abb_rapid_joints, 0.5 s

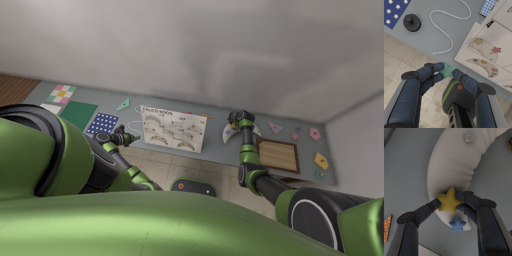R joints -1 14 67 25 -52 121, 604 -198 71, 6 -16 -99, -69 -72 7, 19, tips 0 -18 143, 12 18 147, -12 17 145. L joints 60 -15 113 45 -104 56, 328 436 172, 32 15 -93, 42 -91 0, 14, tips 0 16 145, 12 -15 146, -12 -15 146. Torso joints 761. Base. Head 11 64. Camera 94 12 985, 43 8 -90, 19 -98 0
T_ROB_R: MoveAbsJ [-0.9,14.1,66.8,25.1,-51.9,120.9], vmax, fine, tool0;
T_ROB_R: g_MoveTo 18.8;
T_ROB_R: Set_thumb [0.0,-18.3,143.1];
T_ROB_R: Set_index [11.5,17.9,146.6];
T_ROB_R: Set_middle [-11.5,17.4,144.6];
T_ROB_L: MoveAbsJ [59.5,-14.8,112.9,44.8,-104.0,56.4], vmax, fine, tool0;
T_ROB_L: g_MoveTo 14.1;
T_ROB_L: Set_thumb [0.0,16.4,145.2];
T_ROB_L: Set_index [11.5,-15.0,146.3];
T_ROB_L: Set_middle [-11.5,-14.6,146.3];
Set_torso [760.6];
Set_base [0.0,0.0,0.0];
Set_head [11.1,64.1];

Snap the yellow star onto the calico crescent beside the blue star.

T_ROB_R: MoveAbsJ [-0.9,14.3,66.0,25.2,-51.2,120.6], vmax, fine, tool0;
T_ROB_R: g_MoveTo 4.6;
T_ROB_R: Set_thumb [0.0,-14.3,141.6];
T_ROB_R: Set_index [11.5,12.4,145.1];
T_ROB_R: Set_middle [-11.5,14.4,144.1];
T_ROB_L: g_MoveTo 0.0;
T_ROB_L: Set_thumb [0.0,2.0,139.6];
T_ROB_L: Set_index [11.5,-3.6,141.9];
T_ROB_L: Set_middle [-11.5,-3.7,142.3];
Set_base [0.1,0.2,0.0];
